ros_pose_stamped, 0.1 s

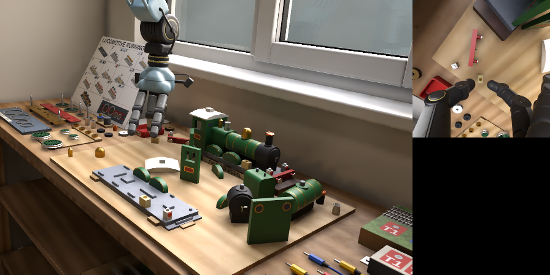R 685 306 62, -3 -4 -100, -60 -80 5, 25, tips 0 -25 175, 30 125 157, 0 23 178, -30 125 157. Camera 260 -745 397, 47 83 -30, 88 -47 7
pose: {position: {x: 0.6851, y: 0.3063, z: 0.0616}, orientation: {x: 0.948, y: -0.319, z: -0.009, w: 0.022}}
gripper: {position: 0.0251}
thumb: {thumb_x: 0.0000, thumb_y: -0.0253, thumb_z: 0.1754}
index: {index_x: 0.0303, index_y: 0.1247, index_z: 0.1569}
middle: {middle_x: 0.0000, middle_y: 0.0231, middle_z: 0.1779}
ring: {ring_x: -0.0303, ring_y: 0.1248, ring_z: 0.1569}

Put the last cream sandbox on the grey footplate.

pose: {position: {x: 0.6859, y: 0.3071, z: 0.0597}, orientation: {x: 0.946, y: -0.325, z: -0.007, w: 0.017}}
thumb: {thumb_x: 0.0000, thumb_y: -0.0254, thumb_z: 0.1753}
middle: {middle_x: 0.0000, middle_y: 0.0225, middle_z: 0.1779}
ring: {ring_x: -0.0303, ring_y: 0.1247, ring_z: 0.1575}
